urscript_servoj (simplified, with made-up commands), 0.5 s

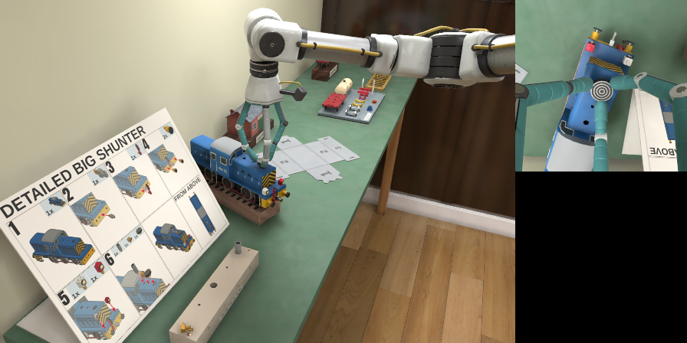R joints 61 42 -58 84 67 -99 -31, 646 -323 160, 0 0 -100, 43 90 0, 22, tips 0 -17 199, 16 9 199, -15 9 200. Torso joints 456. Base. Camera 241 507 676, 39 -77 -51, -89 -45 1
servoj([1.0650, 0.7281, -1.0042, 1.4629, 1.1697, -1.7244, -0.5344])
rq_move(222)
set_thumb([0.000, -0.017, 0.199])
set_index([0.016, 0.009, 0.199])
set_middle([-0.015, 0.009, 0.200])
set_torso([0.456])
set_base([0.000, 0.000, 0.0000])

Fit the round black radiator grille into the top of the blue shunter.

servoj([1.0593, 0.7289, -1.0054, 1.4621, 1.1669, -1.7181, -0.5355])
rq_move(244)
set_thumb([0.000, -0.012, 0.198])
set_index([0.010, 0.006, 0.197])
set_middle([-0.008, 0.005, 0.197])
set_base([0.000, 0.000, 0.0003])
